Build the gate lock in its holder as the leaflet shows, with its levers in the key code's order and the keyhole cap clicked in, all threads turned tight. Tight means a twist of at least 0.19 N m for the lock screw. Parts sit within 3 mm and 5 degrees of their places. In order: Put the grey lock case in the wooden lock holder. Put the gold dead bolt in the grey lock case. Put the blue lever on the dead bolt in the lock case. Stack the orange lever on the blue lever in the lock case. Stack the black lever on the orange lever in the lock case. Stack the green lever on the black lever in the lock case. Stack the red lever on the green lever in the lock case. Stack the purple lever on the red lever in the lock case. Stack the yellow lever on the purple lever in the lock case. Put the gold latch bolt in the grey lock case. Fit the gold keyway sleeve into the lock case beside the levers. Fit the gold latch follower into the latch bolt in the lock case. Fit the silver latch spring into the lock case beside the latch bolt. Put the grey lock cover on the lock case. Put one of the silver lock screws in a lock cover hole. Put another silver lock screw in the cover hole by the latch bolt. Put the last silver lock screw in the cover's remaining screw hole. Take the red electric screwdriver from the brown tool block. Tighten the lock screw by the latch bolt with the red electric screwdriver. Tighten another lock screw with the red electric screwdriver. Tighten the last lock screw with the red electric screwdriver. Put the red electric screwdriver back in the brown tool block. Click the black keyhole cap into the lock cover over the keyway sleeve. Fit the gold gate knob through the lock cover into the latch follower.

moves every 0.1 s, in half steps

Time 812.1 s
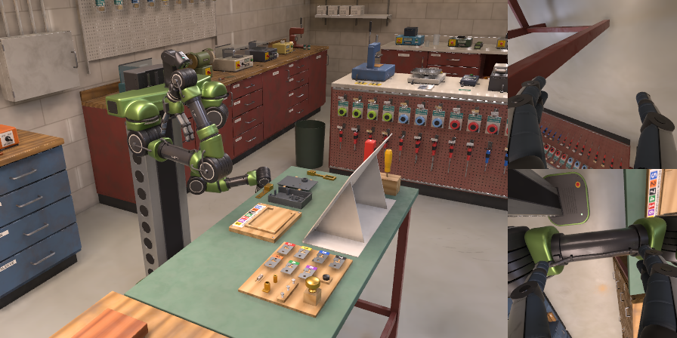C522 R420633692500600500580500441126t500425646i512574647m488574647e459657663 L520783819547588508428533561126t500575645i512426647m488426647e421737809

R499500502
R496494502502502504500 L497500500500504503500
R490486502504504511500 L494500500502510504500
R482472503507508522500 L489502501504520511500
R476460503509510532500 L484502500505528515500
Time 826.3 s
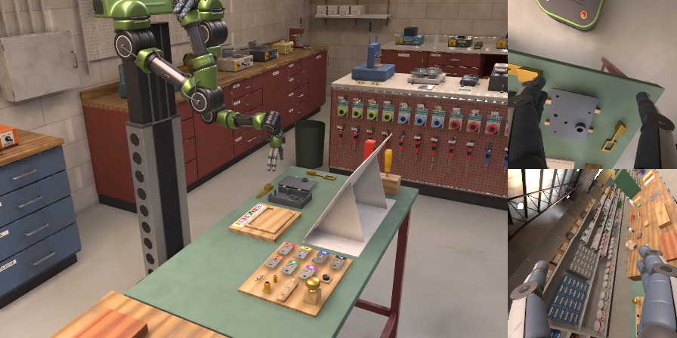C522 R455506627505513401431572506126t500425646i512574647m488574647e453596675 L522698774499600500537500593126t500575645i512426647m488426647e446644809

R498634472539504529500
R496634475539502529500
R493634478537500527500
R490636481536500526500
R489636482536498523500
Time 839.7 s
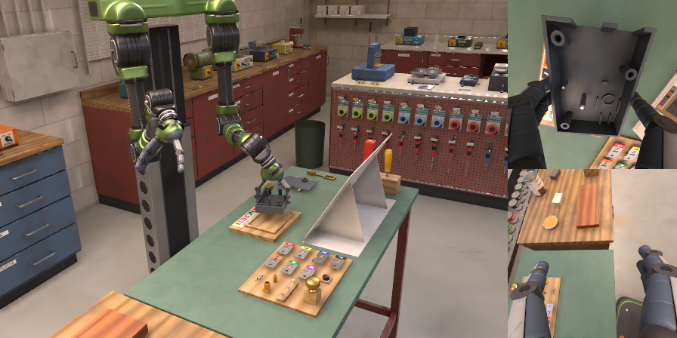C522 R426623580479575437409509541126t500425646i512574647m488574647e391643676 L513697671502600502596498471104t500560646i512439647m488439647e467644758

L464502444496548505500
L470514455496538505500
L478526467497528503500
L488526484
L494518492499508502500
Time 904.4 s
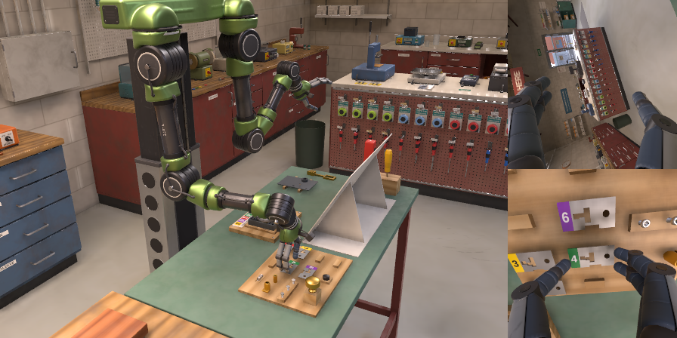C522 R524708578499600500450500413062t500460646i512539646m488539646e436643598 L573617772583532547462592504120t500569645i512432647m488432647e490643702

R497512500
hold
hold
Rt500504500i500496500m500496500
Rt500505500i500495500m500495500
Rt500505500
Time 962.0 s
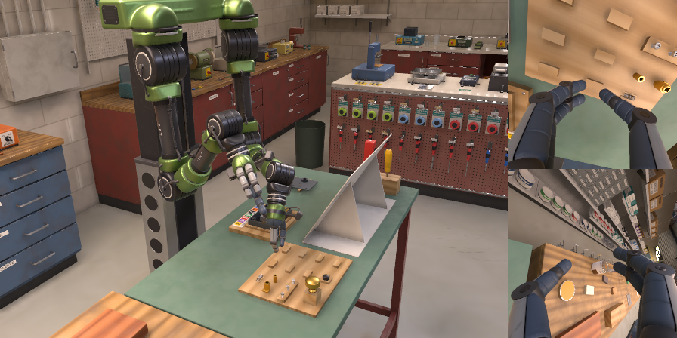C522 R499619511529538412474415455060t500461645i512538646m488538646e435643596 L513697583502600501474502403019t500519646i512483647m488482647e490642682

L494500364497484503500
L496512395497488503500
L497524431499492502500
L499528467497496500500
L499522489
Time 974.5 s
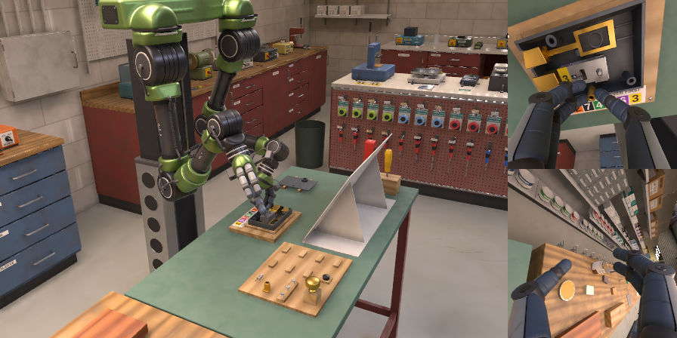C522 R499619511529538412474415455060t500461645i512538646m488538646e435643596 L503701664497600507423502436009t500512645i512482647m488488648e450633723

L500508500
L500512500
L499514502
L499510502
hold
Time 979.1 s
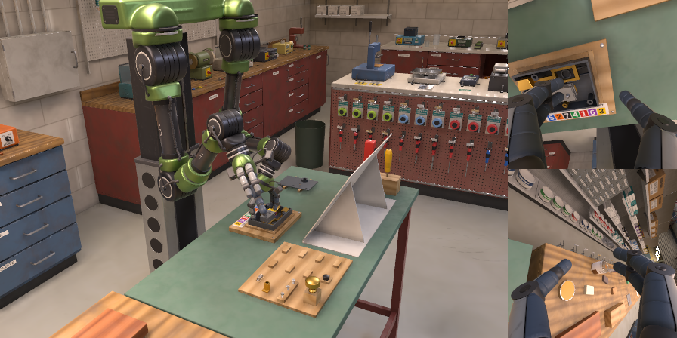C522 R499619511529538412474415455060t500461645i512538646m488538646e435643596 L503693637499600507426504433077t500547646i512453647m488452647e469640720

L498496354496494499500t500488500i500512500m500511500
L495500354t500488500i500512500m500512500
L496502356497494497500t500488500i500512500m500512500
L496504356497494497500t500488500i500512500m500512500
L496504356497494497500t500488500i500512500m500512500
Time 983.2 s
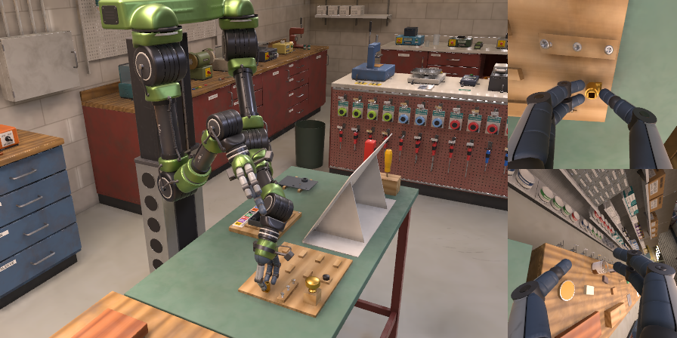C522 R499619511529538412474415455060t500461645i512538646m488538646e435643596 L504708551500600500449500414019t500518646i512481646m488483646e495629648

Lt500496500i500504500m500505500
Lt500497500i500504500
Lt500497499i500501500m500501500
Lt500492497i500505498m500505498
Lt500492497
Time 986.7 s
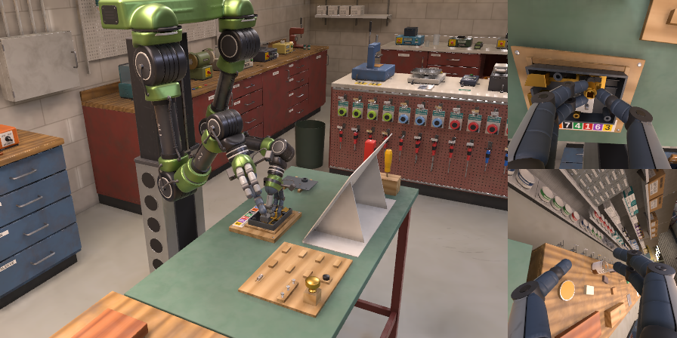C522 R499619511529538412474415455060t500461645i512538646m488538646e435643596 L514700651500600499450499413010t500514645i512486646m488487646e455636720

L500516503t500498499m500501499
L502510501501500498500
hold
L499502502i500502499
Lt500497499i500503499m500502500
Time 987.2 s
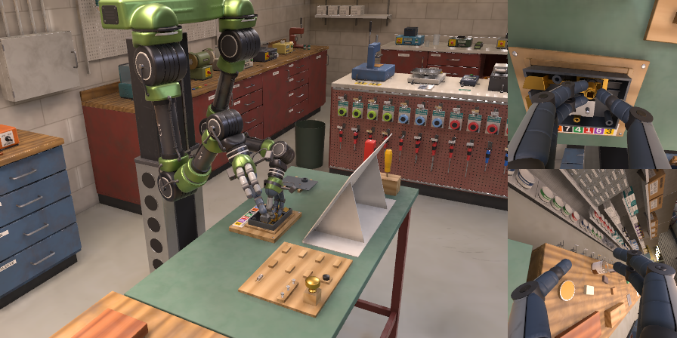C522 R499619511529538412474415455060t500461645i512538646m488538646e435643596 L514702651500600500450500413011t500514645i512485646m488487646e456636720

Lt500496499
Lm500503499
hold
Lt500497499
Lm500502500
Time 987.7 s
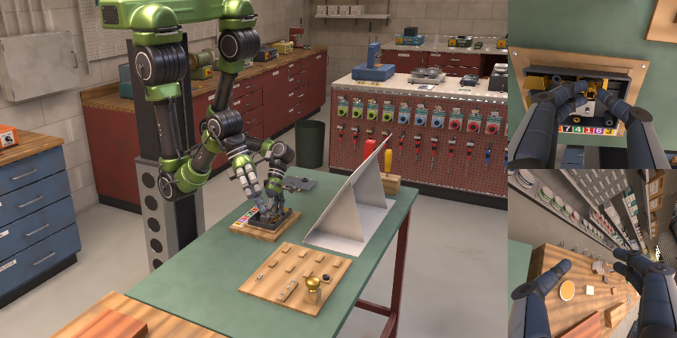C522 R499619511529538412474415455060t500461645i512538646m488538646e435643596 L514702651500600500450500413010t500514645i512485646m488487646e456636720

Lt500498499m500501500
hold
Li500502499
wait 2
Li500503499m500502499
L498500499
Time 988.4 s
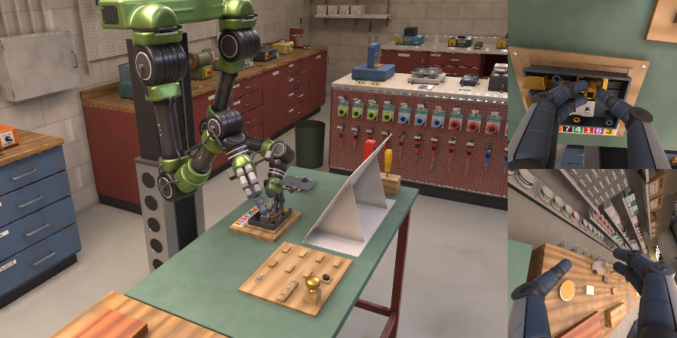C522 R499619511529538412474415455060t500461645i512538646m488538646e435643596 L514702651500600500450500413011t500514645i512485646m488487646e455636720

hold
Lt500497499
Lm500502499
Li500504499
Lt500496499
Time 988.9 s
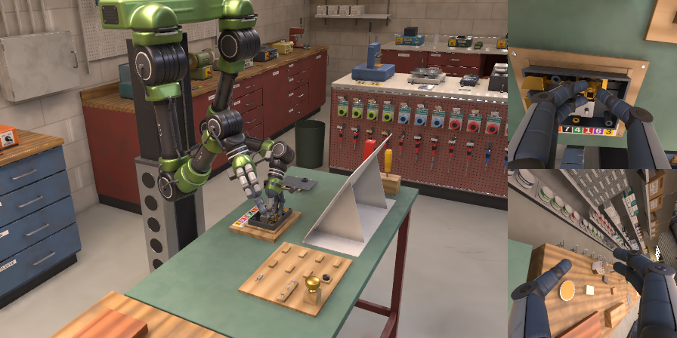C522 R499619511529538412474415455060t500461645i512538646m488538646e435643596 L514702651500600500450500413011t500514645i512486646m488487646e456636720

Lm500503499
L497498500501498498500
L494498500503496497500t500497499i500503499m500502500
hold
L497500500t500498499
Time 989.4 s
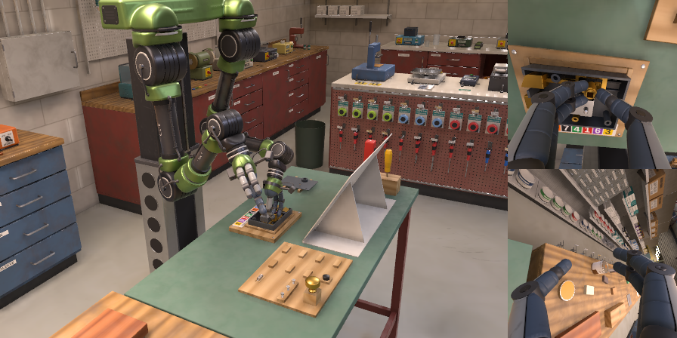C522 R499619511529538412474415455060t500461645i512538646m488538646e435643596 L514702651501600501451501413011t500514645i512486646m488487646e456636721

L499502502501500498500i500502499m500501499
L499506502
L499510502
L498512499
L498514499t500497499i500504499m500503499
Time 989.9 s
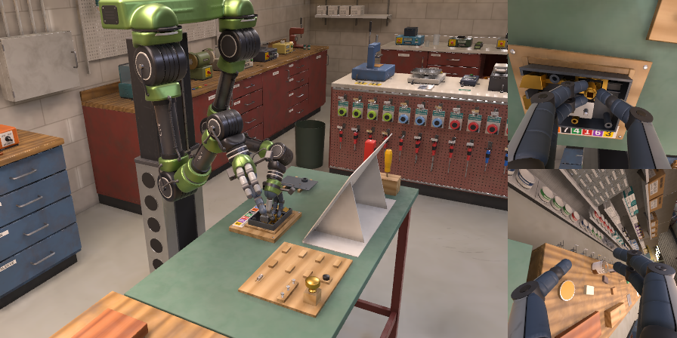C522 R499619511529538412474415455060t500461645i512538646m488538646e435643596 L514704651502600501451502413011t500514645i512485646m488487646e456636721

L500512500t500496499
L499508502
hold
hold
Lt500497499
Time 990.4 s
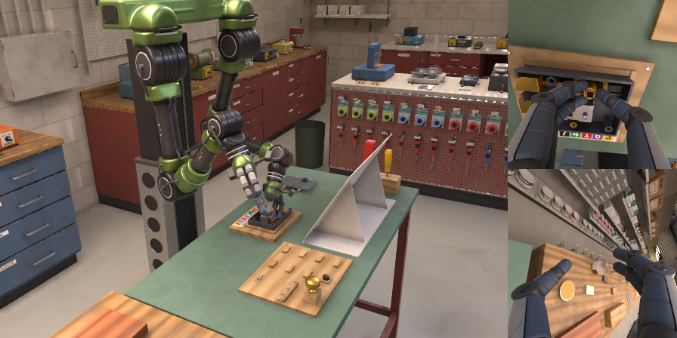C522 R499619511529538412474415455060t500461645i512538646m488538646e435643596 L514706651502600501451502413010t500514645i512486646m488487646e457636721

Lm500502500
Li500503499
hold
Lt500498499
Li500502499m500501499
hold
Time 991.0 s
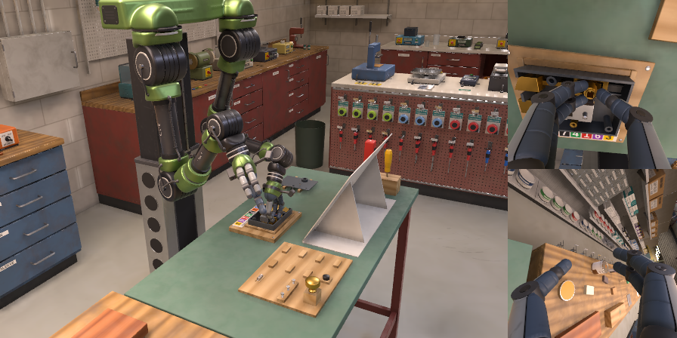C522 R499619511529538412474415455060t500461645i512538646m488538646e435643596 L514706651502600501451502413011t500514645i512486646m488487646e457636721

Lt500499500i500501500m500501500
Lt500499500i500501500m500500501
Lt500501500i500499500m500499500
Lt500503500i500497500m500497500
Lt500504500i500496500m500496500
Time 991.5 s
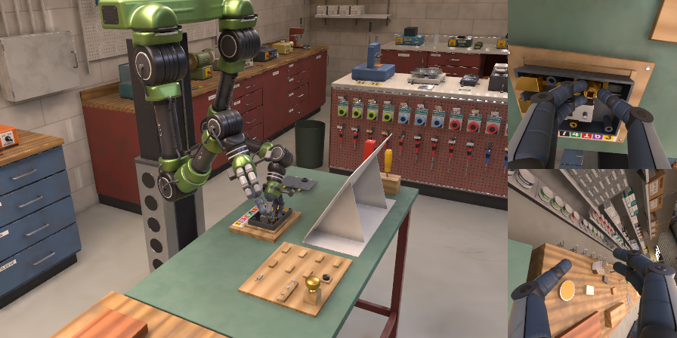C522 R499619511529538412474415455060t500461645i512538646m488538646e435643596 L514706651502600501451502413014t500516646i512484646m488486647e457636721

hold
Lt500503500i500499500
hold
L499490502m500499500
L499474502
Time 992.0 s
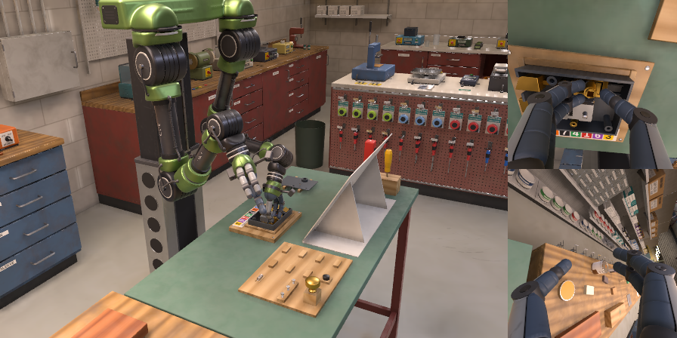C522 R499619511529538412474415455060t500461645i512538646m488538646e435643596 L514705651502600501451502413021t500520646i512481646m488482647e457636721

L499458502
L500450500
L499458502
L499472502
hold
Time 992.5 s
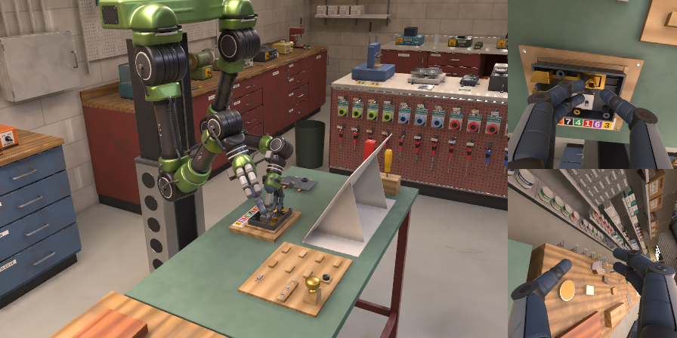C522 R499619511529538412474415455060t500461645i512538646m488538646e435643596 L514697651502600501451502413021t500520646i512481646m488482647e456636722

hold
hold
hold
L512488505501502496500t500498500i500501500m500502500
L526474510504504490500t500495498i500503499m500505498
L549452517509508481500t500498500i500501500m500502500
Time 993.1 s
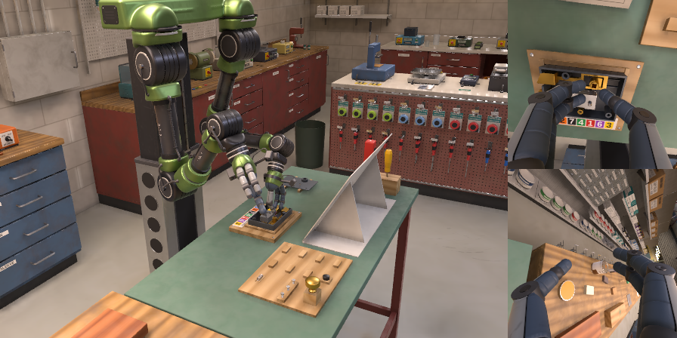C522 R499619511529538412474415455060t500461645i512538646m488538646e435643596 L516694652505600502450504413016t500517645i512483646m488484646e456636721

L565434523511510472500t500496499i500503499m500503499
L581420529513512467500t500501500i500500501m500500501
L589412532516512464500t500497499i500503499m500503499
L593410534519510461500t500501501i500500501m500499501
L594410535520508462500t500501501m500499500
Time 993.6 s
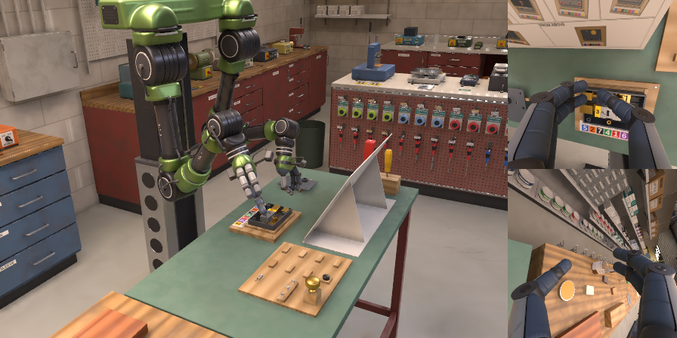C522 R499619511529538412474415455060t500461645i512538646m488538646e435643596 L534678658529595511447525419014t500516645i512484646m488486646e458638716

L594410535520506462500
L595410538520504462500m500499500
L595410538520502462500
L595412538520502462500
L595412538519502463500
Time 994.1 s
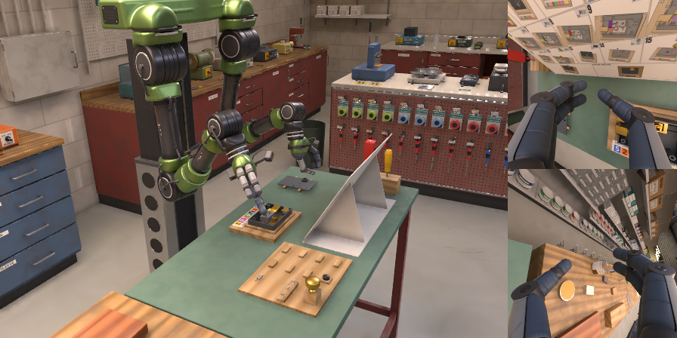C522 R499619511529538412474415455060t500461645i512538646m488538646e435643596 L554660665553582522455549425016t500517645i512484647m488484646e466641709

L595412541519502463500
L593410542516502464500
L593410542516502464500
L592410544515502465500
L591410545515504465500
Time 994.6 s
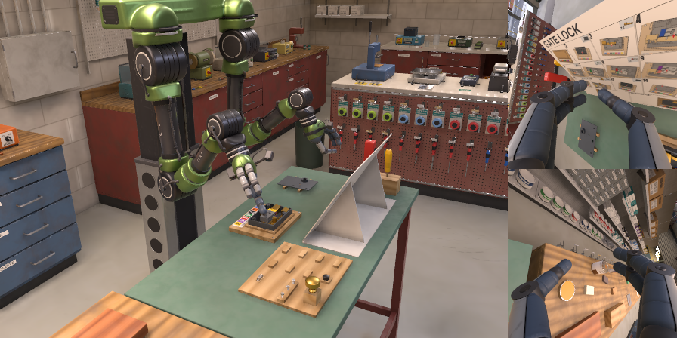C522 R499619511529538412474415455060t500461645i512538646m488538646e435643596 L574642674571564529468566432016t500517645i512484647m488484646e475643702

L591410545513506467500
L589410544513508467500
L586412544512508468500
L581416541511508470500
L565432535508506475500
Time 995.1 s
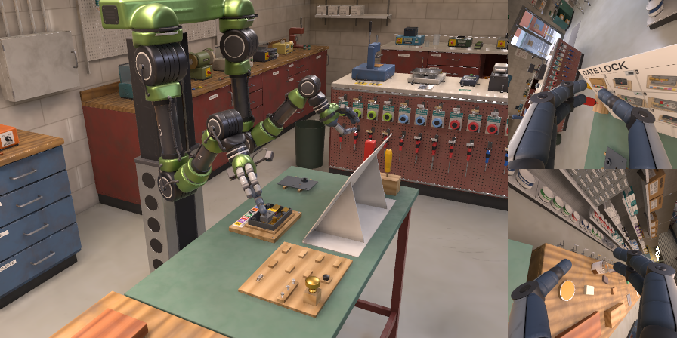C522 R499619511529538412474415455060t500461645i512538646m488538646e435643596 L593624682585544529480577440016t500517645i512484647m488484646e487644696

L547448525506504481500
L527468515
hold
hold
L499498502501500498500
hold
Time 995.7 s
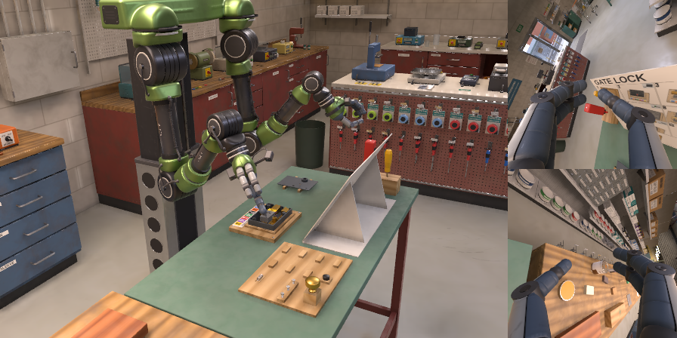C522 R499619511529538412474415455060t500461645i512538646m488538646e435643596 L598618685588538529484580442016t500517645i512484647m488484646e492643695

hold
B499500495
B497499482
L496498502 B494498464
B492498450
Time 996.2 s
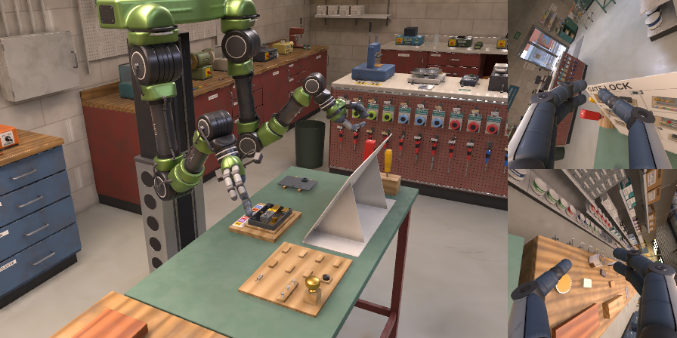C522 R487619508522538410470415457060t500461645i512538646m488538646e430643597 L598619673590538522480580443016t500517645i512484647m488484646e493643692

B491498442
B490498441
B491498447
B494498460
B497499478
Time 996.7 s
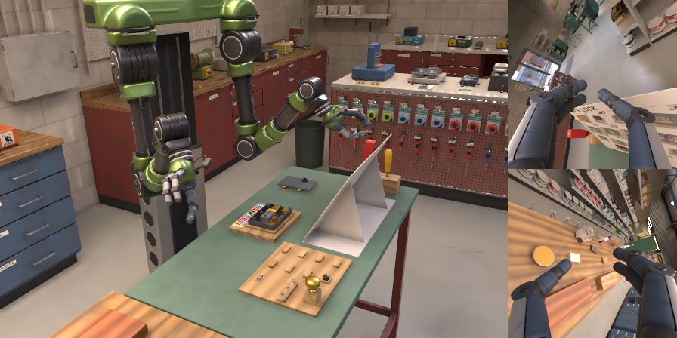C522 R452619503505538407463415463060t500461645i512538646m488538646e413643601 L592618645592538505470580448016t500517645i512484647m488484646e494643683

hold
hold
hold
hold
hold
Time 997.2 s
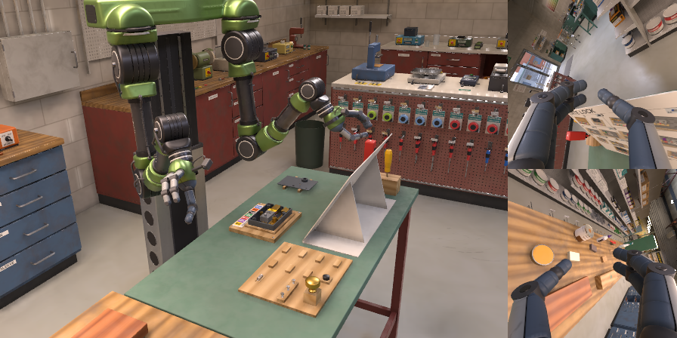C522 R453619503505538407463415463060t500461645i512538646m488538646e413643602 L593618645592538505470580448016t500517645i512484647m488484646e494643682

hold
hold
hold
L497502500
L488512495503502503500
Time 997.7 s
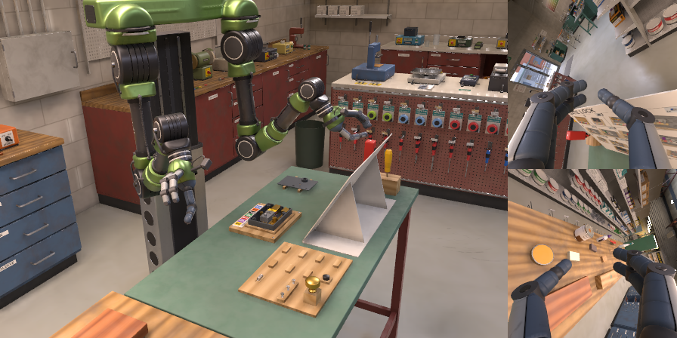C522 R452619503505538407463415463060t500461645i512538646m488538646e413643602 L593618645592538505470580448016t500517645i512484647m488484646e494643682

L472524486506504505500
L450544475509508511500
L431564463514512515500
L418578454517514520500
L412586449518516521500
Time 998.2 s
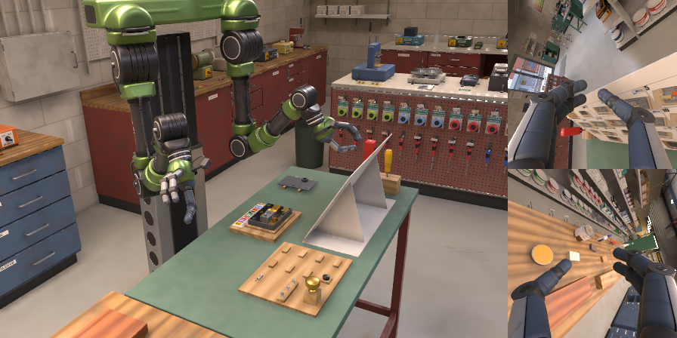C522 R452619503505538407463415463060t500461645i512538646m488538646e413643602 L581630638589546502459581457016t500517645i512484647m488484646e487644686

L410590445520516523500
L411590443518518521500
L411592443517520523500
L411592443516522524500
L411592441516522524500
